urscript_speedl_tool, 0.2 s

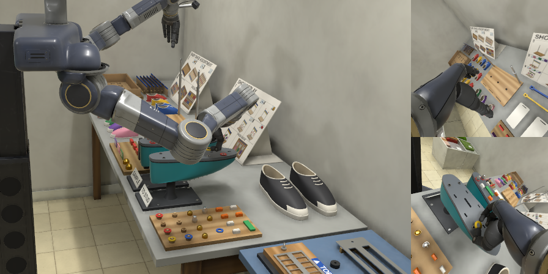R 44 578 1509, -2 100 2, -71 -3 71, 9, tips 17 30 107, 18 62 108, 7 44 67, -10 41 61, -22 40 55. L -115 325 2090, 0 100 0, -1 0 -100, 96, tips 15 12 123, 21 -106 124, 4 -106 125, -13 -107 122, -28 -104 102. Base. Camera 753, 2 33 94, 100 -6 0

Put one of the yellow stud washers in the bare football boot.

speedl(in_tool([-0.001, -0.002, 0.055, 0.00, 0.00, 0.00]), a=5) # right
rq_move(255) # right
set_thumb([0.000, 0.000, 0.000]) # right
set_index([0.000, 0.000, 0.000]) # right
set_middle([0.000, 0.000, 0.000]) # right
set_ring([0.000, 0.000, 0.000]) # right
set_little([0.000, 0.000, 0.000]) # right
speedl(in_tool([0.000, 0.000, 0.000, 0.00, 0.00, 0.00]), a=5) # left
rq_move(0) # left
set_thumb([0.000, 0.000, 0.000]) # left
set_index([0.000, 0.000, 0.000]) # left
set_middle([0.000, 0.000, 0.000]) # left
set_ring([0.000, 0.000, 0.000]) # left
set_little([0.000, 0.000, 0.000]) # left
set_base([0.000, 0.000, 0.00])
